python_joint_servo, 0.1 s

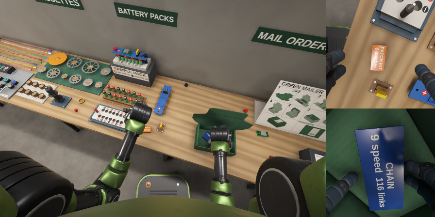R joints 9 -21 113 -26 -60 -137, 371 -308 19, 0 0 -100, -71 71 0, 66, tips 0 -41 145, 12 42 146, -12 41 146. L joints -24 -7 121 -23 -80 -163, 444 132 141, 0 19 -98, 100 0 0, 99, tips 0 59 146, 12 -57 147, -12 -57 147. Torso joints 749. Base. Head 0 60. Camera 98 0 878, 50 0 -87, 0 -100 0
right.servo_j([0.156, -0.373, 1.981, -0.448, -1.055, -2.399])
right.gripper.move(0.066)
right.move_thumb(0.000, -0.041, 0.145)
right.move_index(0.012, 0.042, 0.146)
right.move_middle(-0.012, 0.041, 0.146)
left.servo_j([-0.420, -0.120, 2.115, -0.409, -1.397, -2.847])
left.gripper.move(0.099)
left.move_thumb(0.000, 0.059, 0.146)
left.move_index(0.012, -0.057, 0.147)
left.move_middle(-0.012, -0.057, 0.147)
torso.move(0.749)
base.move(0.000, 0.000, 0.000)
head.move(0.001, 1.050)

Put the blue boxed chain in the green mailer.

right.servo_j([0.156, -0.375, 1.981, -0.449, -1.054, -2.398])
right.gripper.move(0.072)
right.move_thumb(0.000, -0.044, 0.145)
right.move_index(0.012, 0.044, 0.146)
right.move_middle(-0.012, 0.044, 0.146)
left.move_thumb(0.000, 0.058, 0.146)
